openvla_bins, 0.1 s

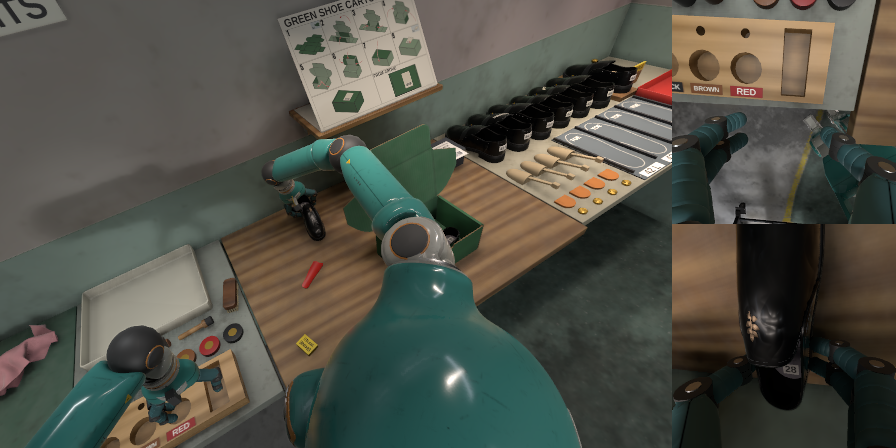R -109 -61 1188, 33 39 86, -85 52 9, 45, tips 0 -30 144, 12 33 147, -12 32 147. L -282 347 655, 5 68 73, 87 -39 30, 74, tips 0 46 146, 12 -45 146, -12 -45 146. Base. Camera 824, -14 -70 -70

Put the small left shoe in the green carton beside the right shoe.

126 119 119 128 128 128 62 128 128 128 128 128 128 128 128 128 128 128 128 128 128 128 149 128 128 128 128 128 128 128 128 128 128 128 128
